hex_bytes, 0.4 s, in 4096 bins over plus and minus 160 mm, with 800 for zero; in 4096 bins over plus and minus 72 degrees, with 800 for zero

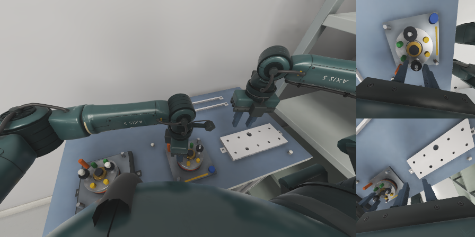R 215 360 305, 0 100 0, 100 0 -4, 35. L 7 443 241, 0 100 0, -8 0 -100, 37. Base. Camera 530, 0 74 67, 100 0 0

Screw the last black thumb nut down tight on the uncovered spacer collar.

800800800800800800AFB7FE80A7FE804800803FC0800800800
